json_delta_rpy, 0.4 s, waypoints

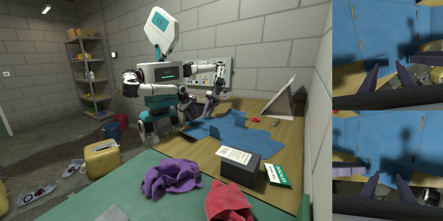R 342 85 34, -1 48 -88, 3 -88 -48, 49. L 338 202 34, 1 -47 -88, 3 -88 47, 49. Base. Camera 1090 -554 437, -83 46 -32, 50 86 -6

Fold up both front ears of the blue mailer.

{"right": {"position": {"x": 0.6, "y": -23.5, "z": 62.1}, "rotation": {"roll": -13.6, "pitch": 0.0, "yaw": -1.5}, "grip": 0.70}, "left": {"position": {"x": 4.3, "y": 24.2, "z": 62.4}, "rotation": {"roll": 13.8, "pitch": 0.4, "yaw": 0.1}, "grip": 0.39}, "base": {"forward": -0.1, "left": 0.0, "turn_left": 0.0}}
